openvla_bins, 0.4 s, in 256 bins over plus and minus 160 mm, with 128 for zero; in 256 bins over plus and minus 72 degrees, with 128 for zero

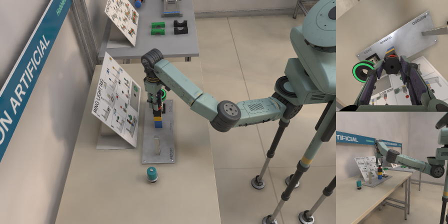R -53 -44 1324, 4 67 74, -50 66 -57, 41. Camera 1979, -4 -67 -74

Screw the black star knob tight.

128 128 128 128 128 128 115
